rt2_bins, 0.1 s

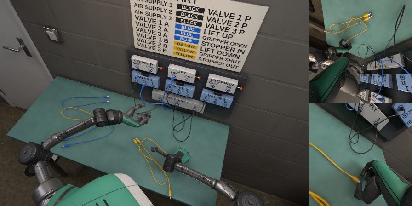R 495 -100 11, -2 -1 -100, 95 -31 -1, 12, tips 17 28 107, 17 66 108, 7 44 74, -10 41 66, -21 39 59. L 578 103 268, 89 -46 3, 25 53 81, 29, tips 15 -25 124, 24 -69 125, 6 -68 125, -10 -40 66, -22 -39 60. Base. Camera 50 -138 1104, 56 20 -80, 34 -94 -1

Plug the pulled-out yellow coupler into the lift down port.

0 128 128 124 129 128 128 223 128 128 128 128 128 128 128 128 128 128 128 128 128 128 128 128 128 128 128 128 128 178 128 128 128 128 128 128 128 128 128 128 128 128 128 128 128 128 128 128
